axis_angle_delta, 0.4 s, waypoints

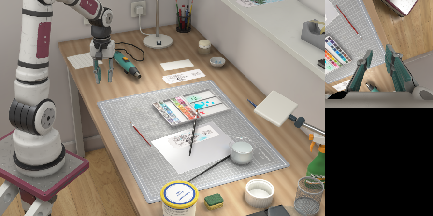R 705 47 217, -1 0 -100, -51 86 1, 31. Camera -541 -1077 1174, 69 47 -55, 57 -82 0

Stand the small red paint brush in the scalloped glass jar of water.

position: 1.4 -11.4 -9.8; rotation: 0.00 -0.03 1.00 20.6; gripper: 2.4
